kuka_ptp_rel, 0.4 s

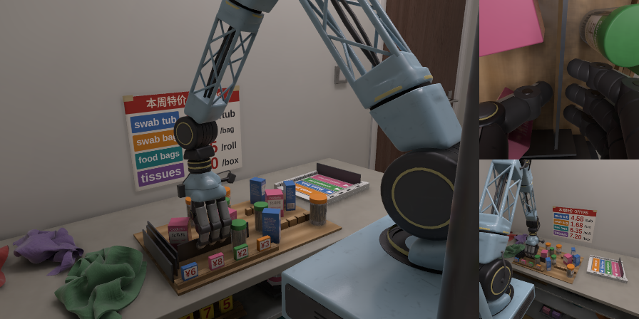R joints -5 29 9 122 -4 33 -158, 562 122 56, -8 1 -100, -99 8 8, 14, tips 0 -20 175, 30 17 178, 0 18 178, -30 17 178. Torso joints 497. Camera -156 552 499, 76 -58 -28, -62 -79 -4

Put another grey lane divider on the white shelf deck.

PTP_REL {A1 -0.04, A2 -0.11, A3 -0.03, A4 -0.03, A5 0.06, A6 0.13, A7 -0.04}
GRIP(8.3)
SET_thumb({thumb_x 0.0, thumb_y 3.9, thumb_z 0.9})
SET_index({index_x 0.0, index_y -5.9, index_z -0.1})
SET_middle({middle_x 0.0, middle_y -5.0, middle_z -0.1})
SET_ring({ring_x 0.0, ring_y -4.2, ring_z 1.0})
SET_torso({t1 -1.1})
